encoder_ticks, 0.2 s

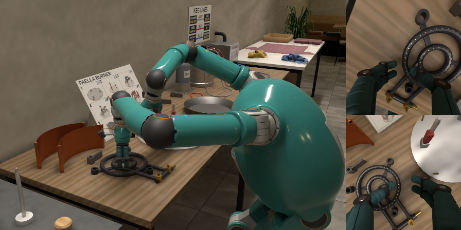R joints 147 27 -95 86 104 -91 -135, 489 51 130, 24 -27 -93, -75 -66 0, 34, tips 0 -26 145, 12 25 147, -12 25 146. L joints 114 74 -75 103 -81 88 -17, 525 220 60, 0 -1 -100, 30 -95 1, 26, tips 0 22 145, 12 -21 147, -12 -21 147. Torso joints 350. Base. Camera 116 1253 650, 20 -92 -34, -97 -22 1
3721,2350,965,3028,3234,1009,508,34,0,-26,145,12,25,147,-12,25,146,3341,2887,1190,3222,1123,3049,1855,26,0,22,145,12,-21,147,-12,-21,147,350,0,0,2048

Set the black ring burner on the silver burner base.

3647,2356,1005,2979,3267,1079,469,34,0,-26,145,12,25,147,-12,25,146,3341,2887,1190,3222,1123,3049,1855,26,0,22,145,12,-22,147,-12,-21,147,350,0,0,2048
